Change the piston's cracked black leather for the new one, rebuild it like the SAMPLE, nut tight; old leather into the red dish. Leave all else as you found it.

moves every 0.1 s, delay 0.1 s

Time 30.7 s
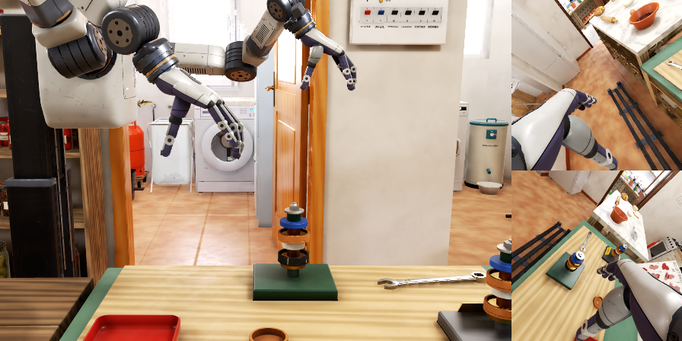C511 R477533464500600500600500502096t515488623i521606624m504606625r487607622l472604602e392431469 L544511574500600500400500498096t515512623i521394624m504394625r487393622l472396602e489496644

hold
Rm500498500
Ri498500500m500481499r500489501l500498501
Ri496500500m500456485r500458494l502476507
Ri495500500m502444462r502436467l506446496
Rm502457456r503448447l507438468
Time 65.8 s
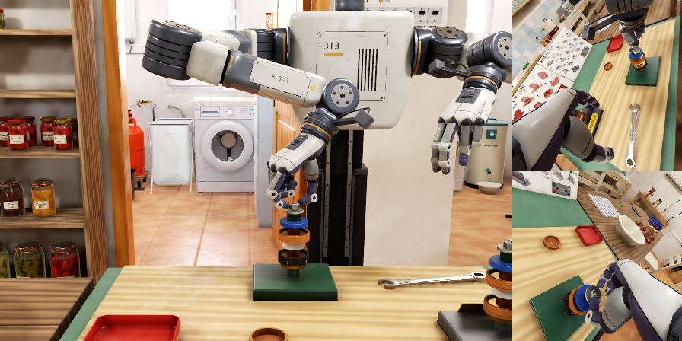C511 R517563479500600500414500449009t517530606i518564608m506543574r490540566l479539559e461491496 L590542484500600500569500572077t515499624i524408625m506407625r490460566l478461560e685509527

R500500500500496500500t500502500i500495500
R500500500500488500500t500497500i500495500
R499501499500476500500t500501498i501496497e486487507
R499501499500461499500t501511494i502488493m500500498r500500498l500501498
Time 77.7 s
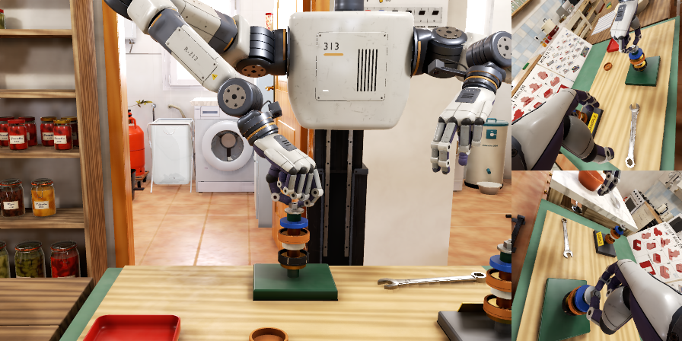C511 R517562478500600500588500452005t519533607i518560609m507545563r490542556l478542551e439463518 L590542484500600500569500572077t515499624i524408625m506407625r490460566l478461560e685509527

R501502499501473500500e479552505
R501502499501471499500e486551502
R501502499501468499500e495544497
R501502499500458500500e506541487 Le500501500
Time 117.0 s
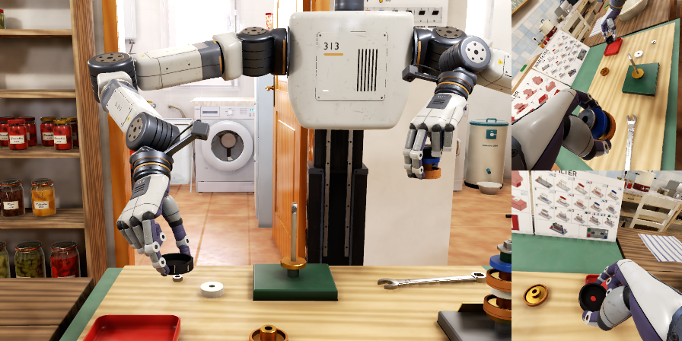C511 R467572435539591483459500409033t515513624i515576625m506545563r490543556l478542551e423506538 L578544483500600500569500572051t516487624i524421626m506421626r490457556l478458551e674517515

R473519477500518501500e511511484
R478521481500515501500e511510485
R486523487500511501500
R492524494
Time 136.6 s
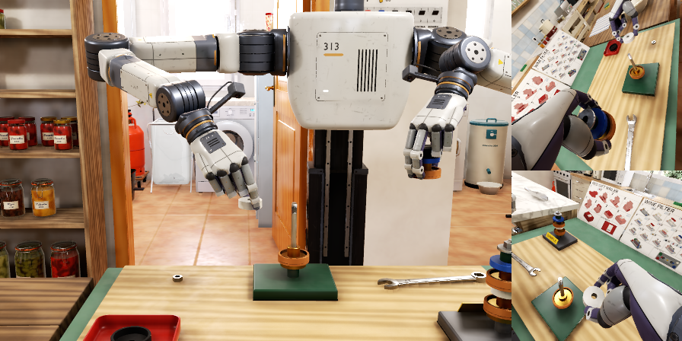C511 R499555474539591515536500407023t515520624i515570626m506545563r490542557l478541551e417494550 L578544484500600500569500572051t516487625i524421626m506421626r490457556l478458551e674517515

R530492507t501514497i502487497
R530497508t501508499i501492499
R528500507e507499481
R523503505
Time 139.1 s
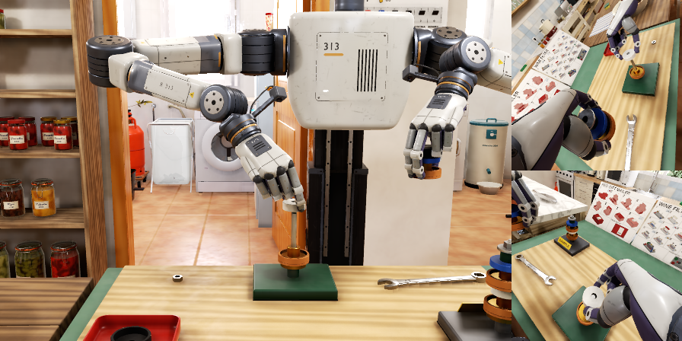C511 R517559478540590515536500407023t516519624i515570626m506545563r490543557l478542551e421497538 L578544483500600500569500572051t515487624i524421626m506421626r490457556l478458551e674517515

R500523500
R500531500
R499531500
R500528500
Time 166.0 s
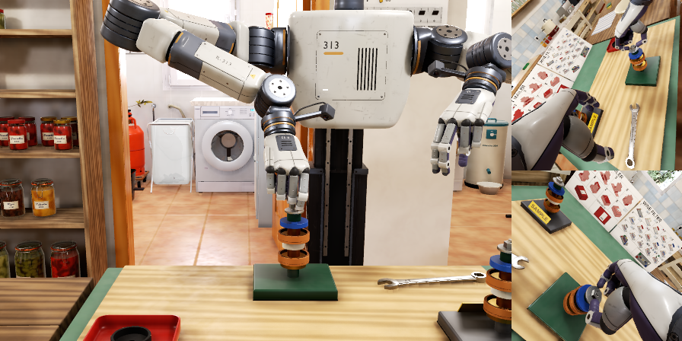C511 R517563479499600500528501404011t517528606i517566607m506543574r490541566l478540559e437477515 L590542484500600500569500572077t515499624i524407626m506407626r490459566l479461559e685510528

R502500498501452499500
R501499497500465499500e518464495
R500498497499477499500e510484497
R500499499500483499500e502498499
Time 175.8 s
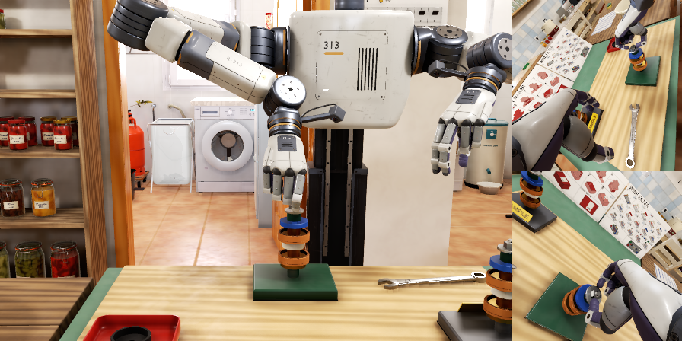C511 R517563479499600501510501400011t518529607i518566608m507544574r490540566l479540559e441477511 L590542484499600500569500572077t515499624i524407626m506407626r490459566l479461559e685510528

R501499498500460499500
R501500498500471499500e503478505
R501500498500475499500
R500500499500476500500e513476496
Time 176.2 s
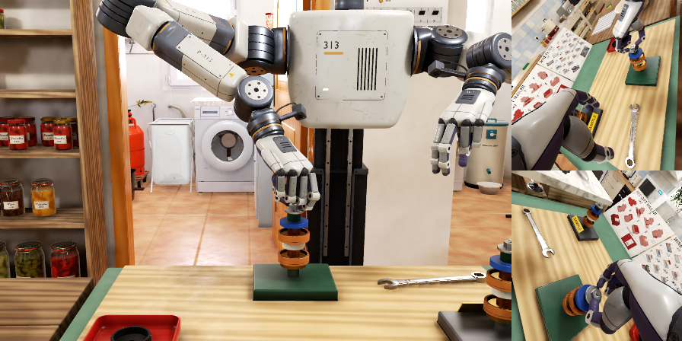C511 R517563478499600500564500423011t518529607i518566608m507544574r490540566l479539560e436469519 L590542484500600500569500572077t515499624i524407626m506407626r490459566l479461559e685510528

R500500500500478500500e508486497
R500500500500481500500e503495499
R499500499500483500500e501500499
R500500499500484500500e500503499
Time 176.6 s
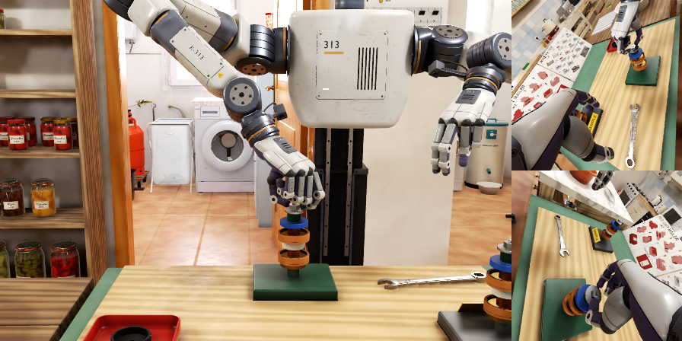C511 R517563478499600500584500445011t518529607i518566608m507544574r490540566l479539560e440463518 L590542484500600500569500572077t515499624i524407626m506407626r490459566l479461559e685510528

R501500499500484500500
R502500500500484500500
R501500501500484500500e483535506
R500500500500481500500
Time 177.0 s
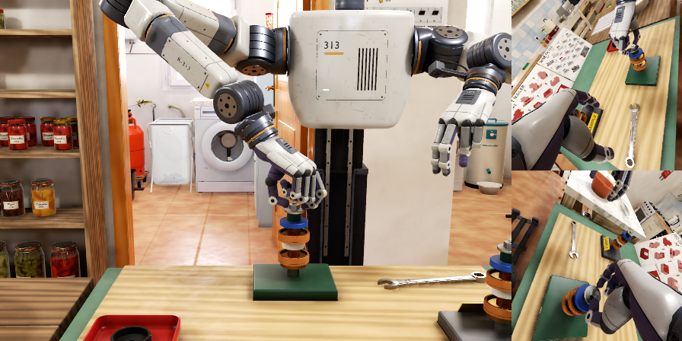C511 R518563477499600500594501465012t518528607i518566608m507544574r490540566l479539560e437468518 L590542484499600500569500572077t515499624i524407626m506407626r490459566l479461559e685510528

R500501500501471500500e488546502
R501500500501459500500e497547494
R501500501500450500500
R502500500500445499500
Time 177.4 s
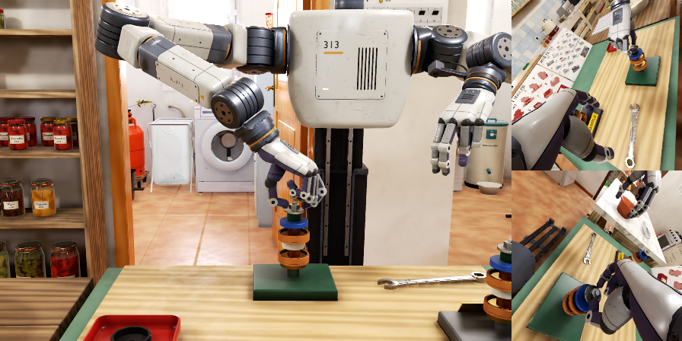C511 R518563478499600500600501502012t518528607i518566608m507544574r490540566l479539560e433485518 L590542484500600500569500572077t515499624i524407626m506407626r490459566l479461559e685510528

R503500501500441499500e534511466
R502500501500439500500
R501499501500440501500e543500465
R500500501500440501500
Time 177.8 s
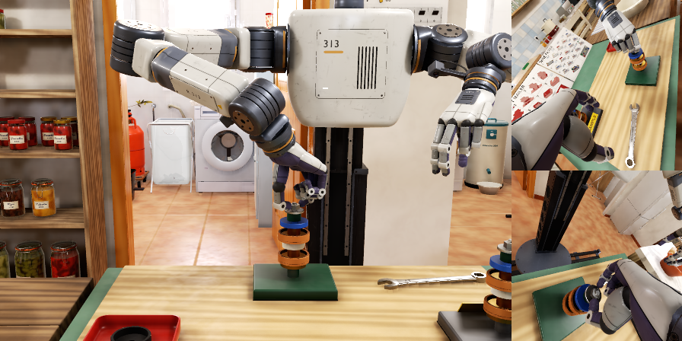C511 R518563478500600500570500571012t518528607i518566608m507544574r490540566l479539560e445491507 L590542484500600500569500572077t515499624i524407626m506407626r490459566l479461559e685510528

R500500501500440501500e543493474
R500500502500440501500e541488478
R499499501499439501500
R499500501499440501500e531488487
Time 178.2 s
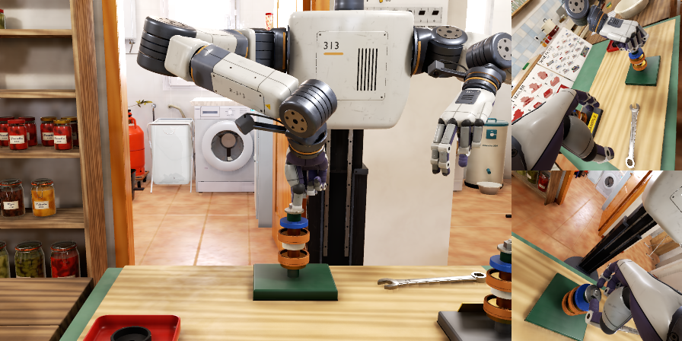C511 R519563479501600500496500600012t518528607i518566608m507544574r490540566l479539560e461489496 L590542484500600500569500572077t515499624i524407626m506407626r490459566l479461559e685510527

R499500501500447501500
R498500500500458501500
R498500500500473501500
hold
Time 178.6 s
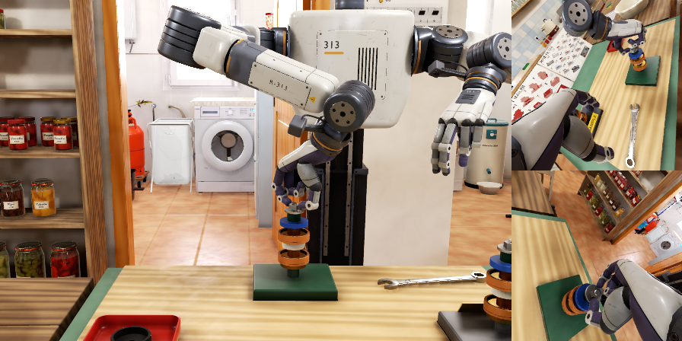C511 R518563479500600501431500573012t518528607i518566608m507544574r490540566l479539560e470486492 L590542484500600500569500572077t515499624i524407626m506407626r490459566l479461559e685510528

hold
Rt500501500i500499500
Rt500505500i500495500
hold
Ri500495500
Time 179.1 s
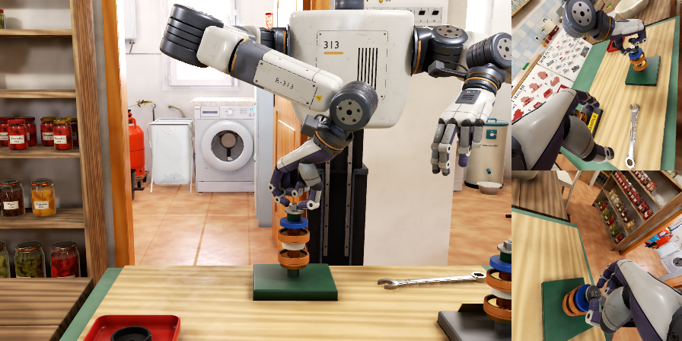C511 R518563479500600500424499565010t518530607i518565608m507544574r490540566l479539560e471485492 L590542484500600500569500572077t515499624i524407626m506407626r490459566l479461559e685510528

R500500499499502500500t499501500
R501500499499511500500t500505496i501492496m500500499r500500499l500500499e497500501
R501500499500522499500t501514491i503485490m500500497r500500497l501500497
R501501499500537499500t503520487i505479485e488506504
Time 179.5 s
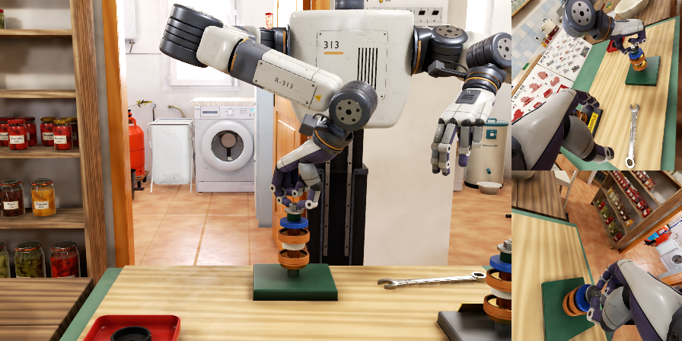C511 R518563479499600500427500569005t517533606i518561608m507544574r490540566l479539559e471485492 L590542484500600500569500572077t515499624i524407626m506407626r490459566l479461559e685510528

R501500499500549500500m500500497r500500497
R501500498500555500500t503521488i505477485m500500497r500500497l501501497e476506510
R501500498500556500500m500500497
R500501498500556500500i505477484m500500497r500500497e467503517
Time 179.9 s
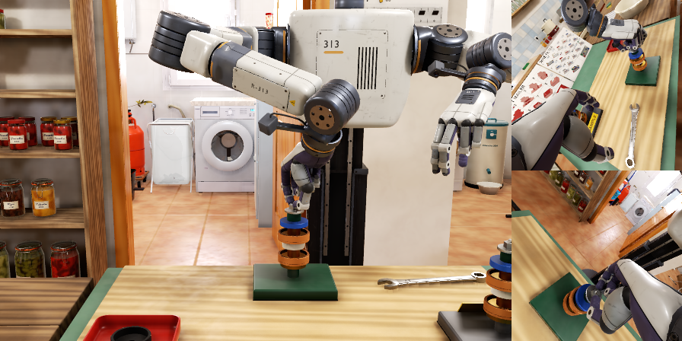C511 R518563479500600500479500598004t519534605i518562608m507544570r490540562l479539556e464488495 L590542484500600500569500572077t515499624i524407626m506407626r490459566l479461559e685510528

R500501498500557499500m500500497r500500497l500500498
R500501498500556499500e460502526
R500501498500556500500m500500497r500501497l500500498
R500501498500556500500e462495531
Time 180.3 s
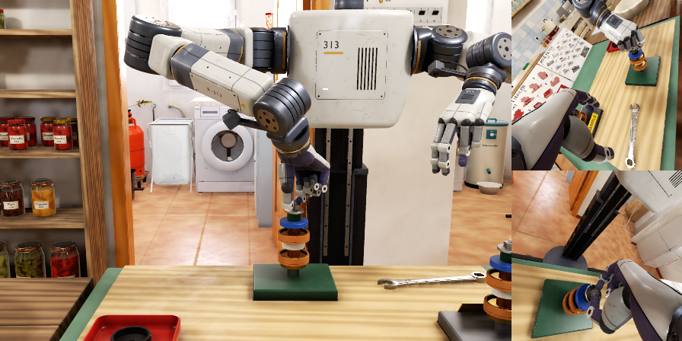C511 R518563478500600500553500585004t519534606i518561609m507544566r490540559l479540553e449489503 L590542484500600500569500572077t515499624i524407626m506407626r490459566l479461559e685510528

R499501498500556500500
R499501498500555500500m500501498r499501499l500501499e471487530
R499501498500554499500
R500501498500545499500
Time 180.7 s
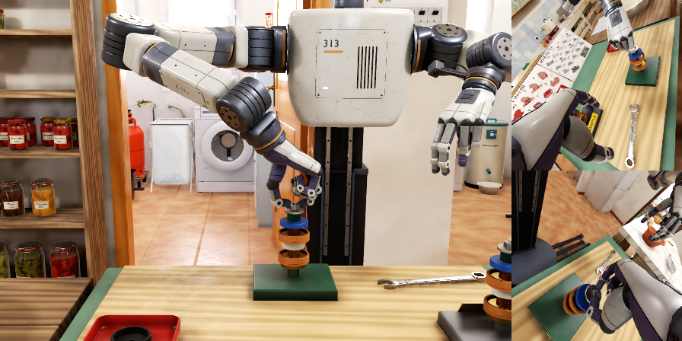C511 R518563478499600500597501525004t519534606i518561609m507544564r490541557l479540552e436486515 L590542484500600500569500572077t515499624i524407626m506407626r490459566l479461559e685510528

R500501498500535499500i505477483r500501499l500501499e495479510
R500501498500529500500
R500501498500527500500e501479503
R500501499500526500500e497495505
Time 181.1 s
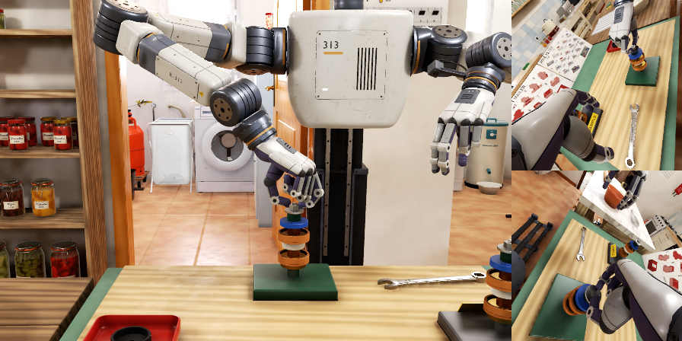C511 R517563478500600500596500472005t519533606i518561609m507545562r490542556l478542551e432478521 L590542484500600500569500572077t515499624i524407626m506407626r490459566l479461559e685510528

R500501499500526500500e494510506
R500501499500526500500
R500501499500527500500
R500502499500532501500
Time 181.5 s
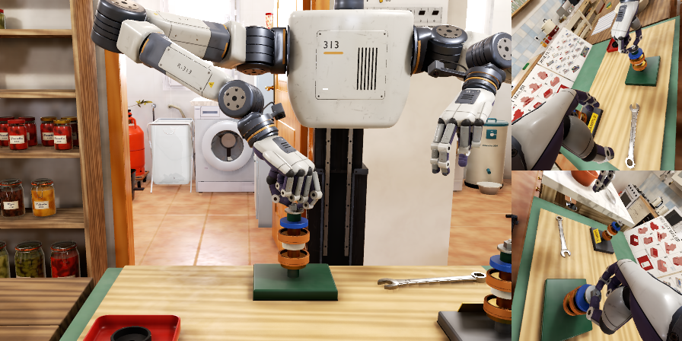C511 R517563478500600501581500441005t519533606i518560609m507545562r490542556l478542551e430479523 L590542484500600500569500572077t515499624i524407626m506407626r490459566l479461559e685510528

R499502499500541501500
R499501499499548501500e510525484
R499501500499553500500e521521474
R500501500499556500500
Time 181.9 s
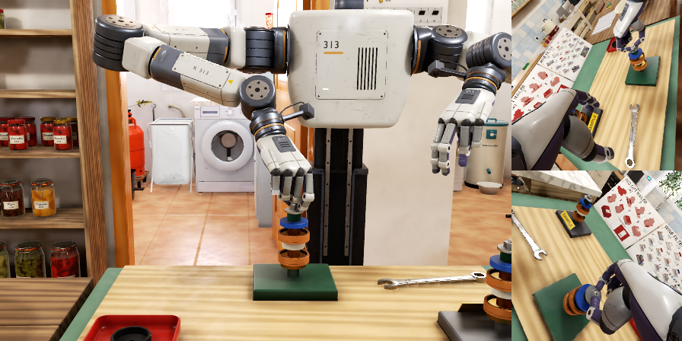C511 R517563478500600501541501409005t519533606i518560609m507545562r490542556l478542551e430489522 L590542484500600500569500572077t515499624i524407626m506407626r490459566l479461559e685510528

R500501500500557501500e541518458
R500501500500557501500
R500501500500557501500e548516463
R501502500500556501500e549502466
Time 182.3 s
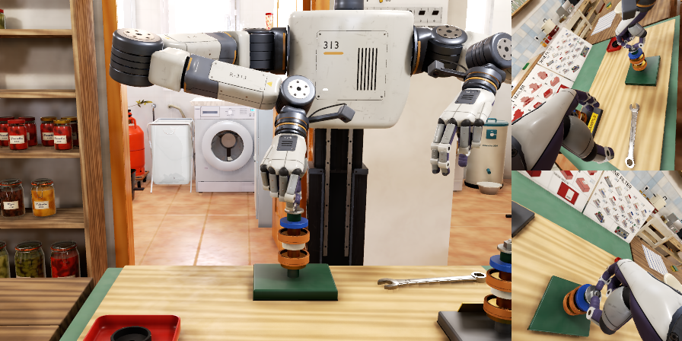C511 R517563479501600500467501406005t518533606i518560609m507545562r490542556l478542551e444496508 L590542484500600500569500572077t515499624i524407626m506407626r490459566l479461559e685510528

R501502500501556501500e551481468
R501501500501552502500e546471474 Le500499500
R501501500501544502500e536473482 Le500500500
R501501499500531501500e523481490
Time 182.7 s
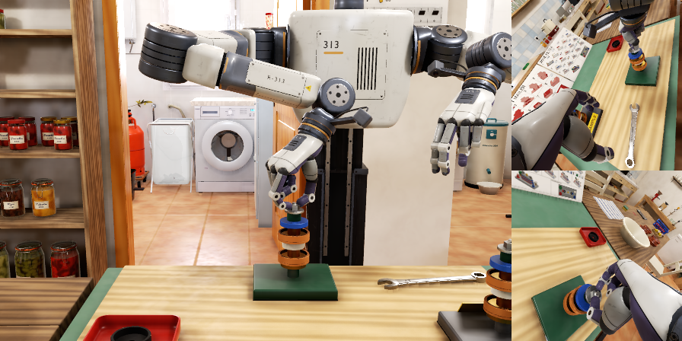C511 R517563479501600500412501453005t518533606i518560609m507545562r490542556l478542551e461491496 L590542484500600500569500572077t515499624i524407626m506407626r490459566l479461559e685510528

R500501499500516501500
hold
R500501499
hold
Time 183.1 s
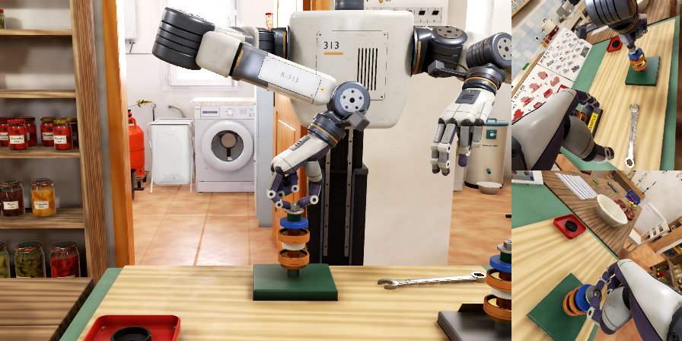C511 R517563479500600499402500480005t518533606i518560609m507545562r490542556l478542551e467487493 L590542484500600500569500572077t515499624i524407626m506407626r490459566l479461559e685510528

R500500499500500500500
hold
hold
hold
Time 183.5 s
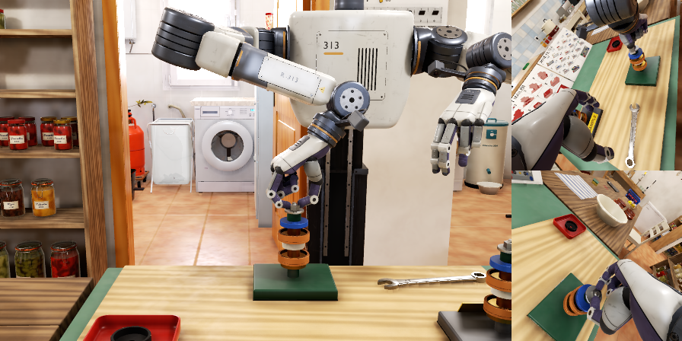C511 R517563479501600498402500480005t518533606i518560609m507545562r490542556l478542551e467487493 L590542484500600500569500572077t515499624i524407626m506407626r490459566l479461559e685510528

Rt502521489i505478484r500501500
Rt501510495i503488493
Rt500499500i500499500r500499500
Rt500497500i499502500r500499500
Rt500495500i498505500
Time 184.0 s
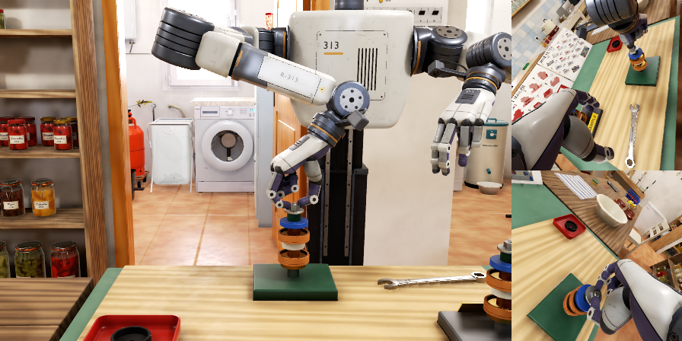C511 R517563479501600498402500480005t517532606i519560609m507545562r490542556l478542551e467487493 L590542484500600500569500572077t515499624i524407626m506407626r490459566l479461559e685510528

Rt500495501i499505500
Rt500498500i499504500m500500502r500500501l500499501
Ri500502499m500499506r500498503l500499503
Rm500498507r500499506l500499503
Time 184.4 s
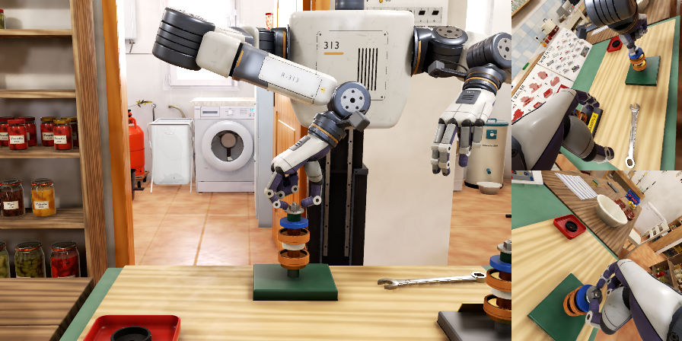C511 R517563479500600499402500480013t517528607i517566609m507545563r490542557l478541551e467487493 L590542484500600500569500572077t515499624i524407626m506407626r490459566l479461559e685510528

R500501500501493500500i500500499m500499507l501499506
R500501500501482501500m500500506r500500503l500500504
R499500500501468501500r500500502l500500502
R499500499500455500500r500500502l500500502e480484510
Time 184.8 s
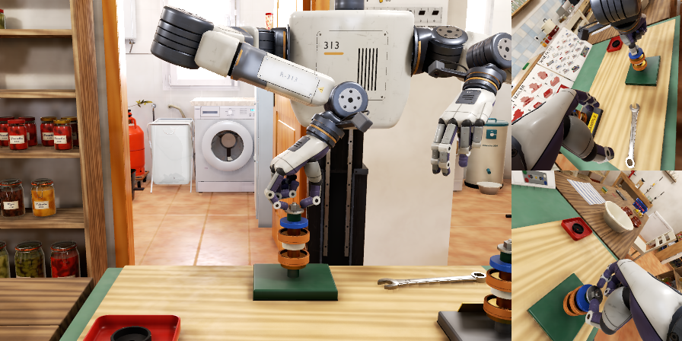C511 R517564479500600500406500465012t517528606i517566608m507543572r490541562l478540557e466486494 L590542484500600500569500572077t515499624i524407626m506407626r490459566l479461559e685510528

R498500499500447500500e473478515
R498500499500444500500m499500501r500500502
R499499499500443500500r500500502l500500501e459482527
R500500499500443500500e449496535
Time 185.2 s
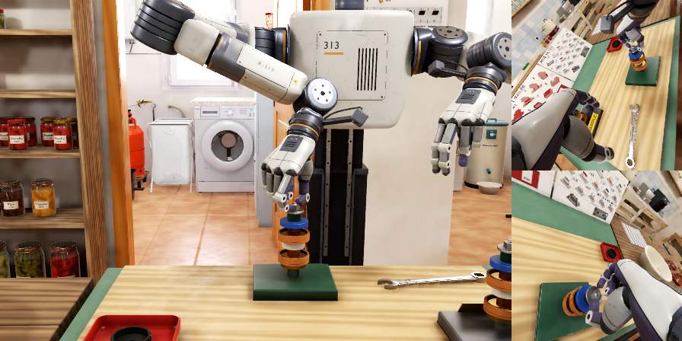C511 R517564479500600500453500412012t517528606i517566608m506543574r490541564l478540558e457479499 L590542484499600500569500572077t515499624i524407626m506407626r490459566l479461559e685510528

R500500499500444499500e444508543
R500500499500444499500l501499501
R499500498500444499500
R500500498500443500500
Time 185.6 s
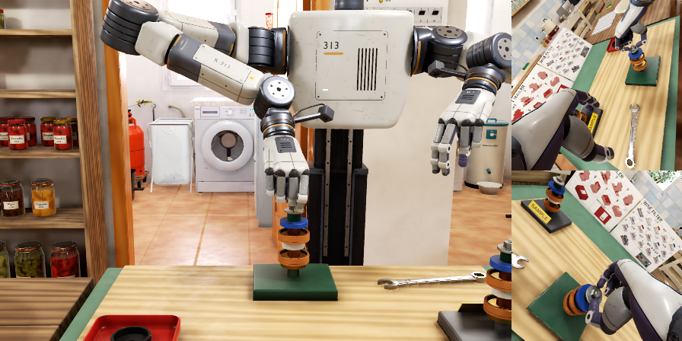C511 R517564478499600500528501404012t517528606i517566608m506543574r490541566l479539559e438479514 L590542484500600500569500572077t515499624i524407626m506407626r490459566l479461559e685510528

R501499498500453499500
R502499497500468499500e510468499
R501499498500480499500
R500500499500484500500e514477494
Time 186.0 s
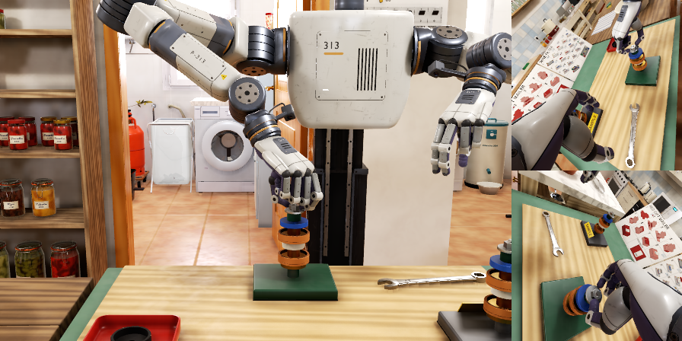C511 R517564478499600500576501435012t517528606i517566608m506543574r490541566l479539560e436469520 L590542484500600500569500572077t515499624i524407626m506407626r490459566l479461559e685510528

R499500499500485500500e509487496
R499500499500485500500e505495497
R500500499500484500500e499504499
R501500499500481500500
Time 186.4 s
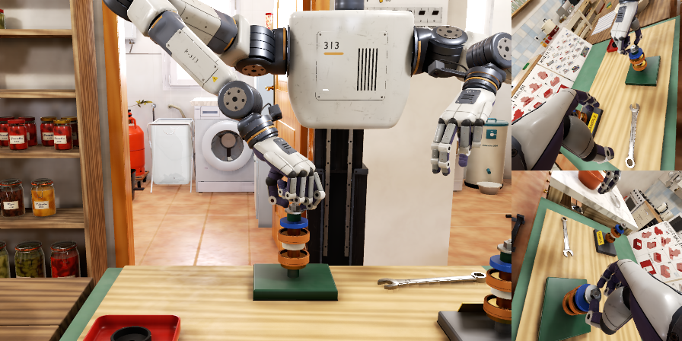C511 R517563478499600500588500452012t517528606i517566608m506543574r490541566l479539560e440463518 L590542484500600500569500572077t515499624i524407626m506407626r490459566l479461559e685510527

R502501500500476500500e478544507
R501500501500473500500e479552507
R499500501500472500500e488547503
R500500500500466500500e499540495
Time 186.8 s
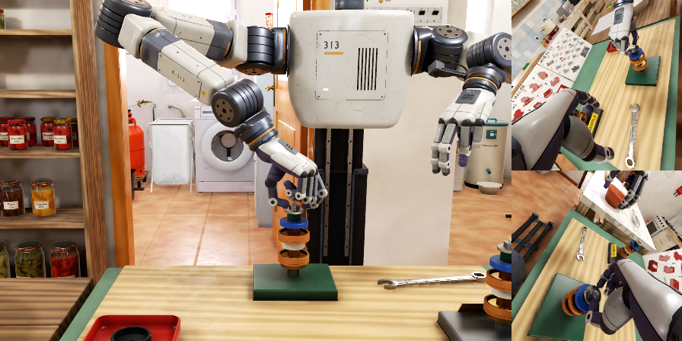C511 R518563478499600500598501482012t517528606i517566608m506543574r490541566l479539560e434476519 L590542484500600500569500572077t515499624i524407626m506407626r490459566l479461559e685510528

R502500500501455500500
R502500500501447500500
R502500500500443499500e531513467
R502500501500443499500
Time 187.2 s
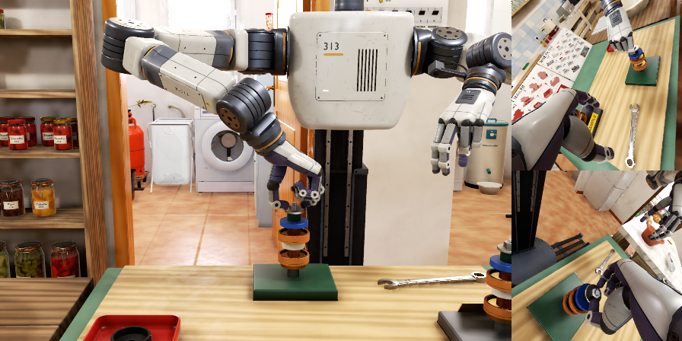C511 R518563478499600500591500542012t517528606i517566608m506543574r490541566l479539560e437489514 L590542484500600500569500572077t515499624i524407626m506407626r490459566l479461559e685510527

R502500502500443500500e540502467
R501500502500449501500
R500500501500459501500
R499500500500473501500e520497487
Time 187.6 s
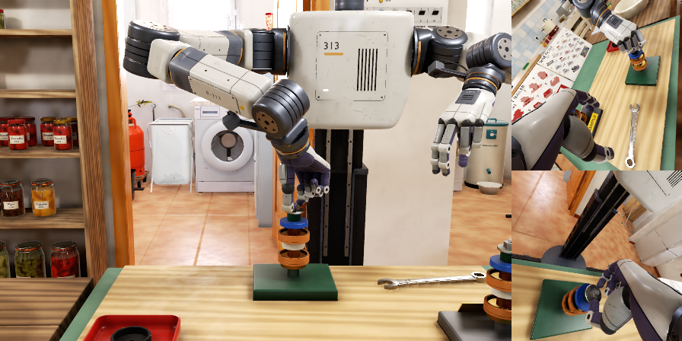C511 R519563478501600500540500592012t517528606i517566608m506543574r490541566l479539560e451491502 L590542484500600500569500572077t515499624i524407626m506407626r490459566l479461559e685510527

R499500500500487501500
hold
hold
hold
Rt500505500i501495500
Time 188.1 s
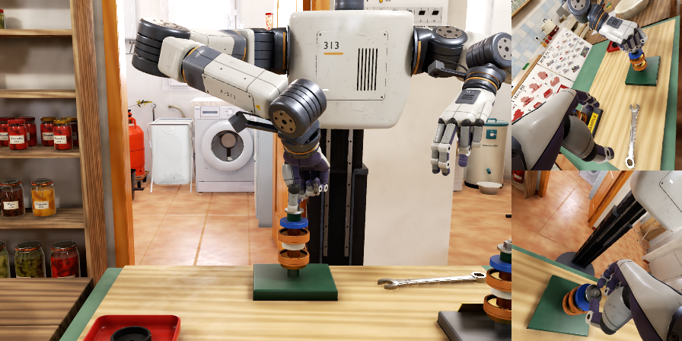C511 R518563478500600500523500597012t517528606i517566608m506543574r490541566l479539560e456491499 L590542484500600500569500572077t515499624i524407626m506407626r490459566l479461559e685510527

hold
hold
Ri499500500
Rt500501500
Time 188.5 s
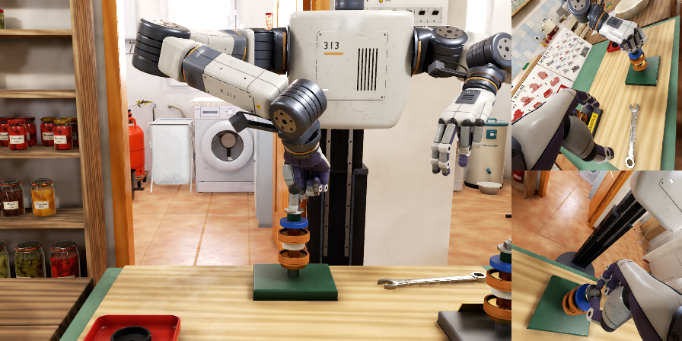C511 R519563478500600500523500597005t517533606i518562608m506543574r490541566l479539560e456491499 L590542484500600500569500572077t515499624i524407626m506407626r490459566l479461559e685510528

R500500500500502500500t500500499i500495498
R500500500500511500500t501509494i502487493m500500497r500500498l500500498
R500500500500524500500t502517489i504480488r500500497
R499500499499540500500t503520488i505480487m501500497l501500497e471500519
R498500498500552499500t503522487i505478486m501500497r500500497
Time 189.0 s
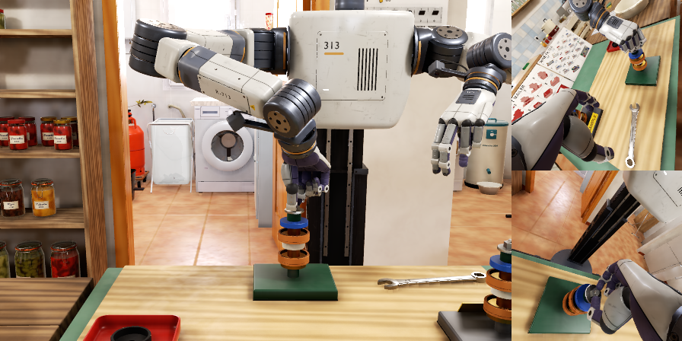C511 R519563478499600500537500593004t517533606i518561607m506543572r490541564l479539558e453491501 L590542484499600500569500572077t515499624i524407626m506407626r490459566l479461559e685510528

R498500499500559499500m500500497r500500497l501501497e459496533
R498500499500560500500m500500497
R498501499500556500500m500500497r500500497l500500498e468488533
R498501500500553500500m500500497l500500498
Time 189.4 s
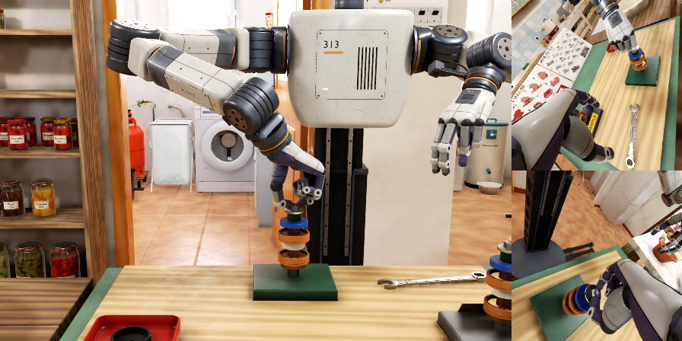C511 R518563478499600500590501543004t518533606i518561608m506543568r490541561l479540555e438490512 L590542484499600500569500572077t515499624i524407626m506407626r490459566l479461559e685510528

R499501500499546499500m500500497r500501497l500500498e484477521
R499501500499537499500
R499501500500530500500m500501498r499501498l500501498
R500501500501528500500
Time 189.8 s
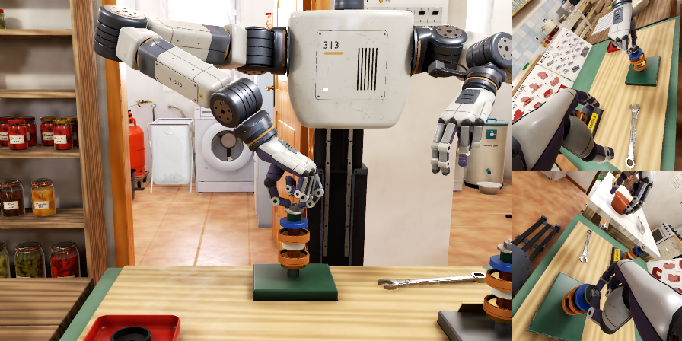C511 R517563478500600499598500481004t518533606i518561608m506543565r491541558l479540553e431482521 L590542484500600500569500572077t515499624i524407626m506407626r490459566l479461559e685510528

R500501501500528500500e497495505
R500501501500529500500m500501499r500501499l500501499
R500501501500529500500
R500501501500529500500
